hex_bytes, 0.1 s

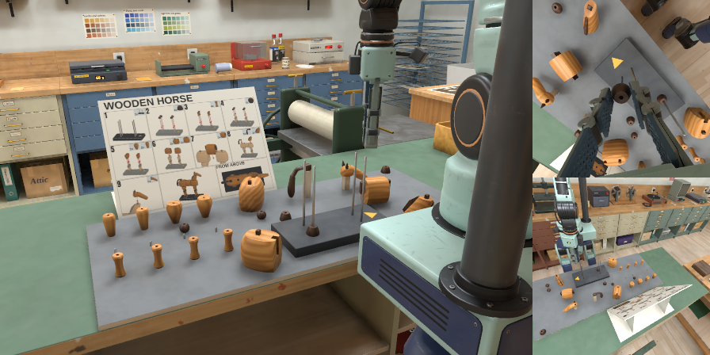R 214 258 888, 0 100 1, -9 1 -100, 27. Base. Camera 479, -1 37 93, 100 2 0

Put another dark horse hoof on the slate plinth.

7E584983E80180782CDB3800800800
